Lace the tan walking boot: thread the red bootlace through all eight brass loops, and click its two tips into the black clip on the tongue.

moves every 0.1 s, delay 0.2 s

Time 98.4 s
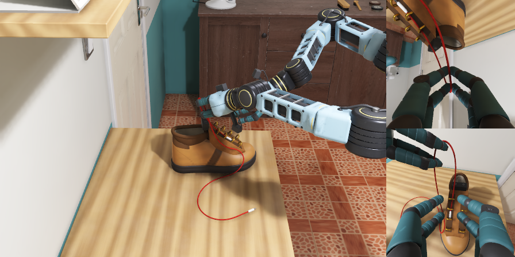C531 R530670558417552481478500598023t519480631i519520631m481520631r481480631e617624630 L503657544445550566423500436000t519503632i519493633m481495632r481506632e588624453

L503503498
L502502499
hold
hold
hold
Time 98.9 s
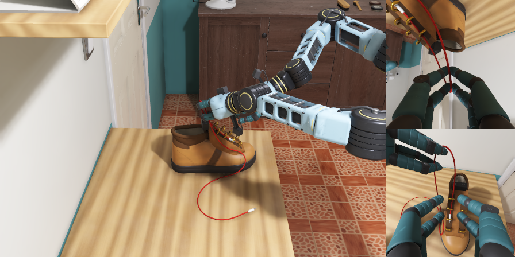C531 R530670558417552481478500598023t519480631i519520631m481520631r481480631e617624630 L504659544445550566423500436000t519503632i519493633m481495632r481506632e588625452

hold
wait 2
R502500499 L502500499
L503501499
R504501500 L503502499
R505501500 L504503499
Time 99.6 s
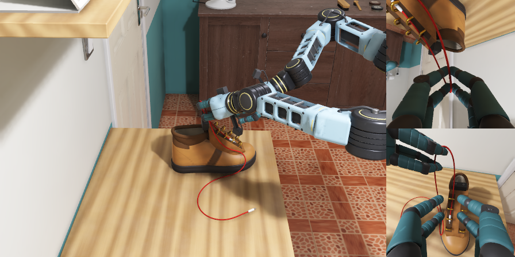C531 R530670558417552481478500598023t519480631i519520631m481520631r481480631e617624630 L504659544445550566423500436000t519503632i519493633m481495632r481506632e588625452

R507502500 L504505499
R507503500500500499500 L504506499e500499501
R508503500 L504507499
R508503501 L504507499
R508503501501500499500 L505507499
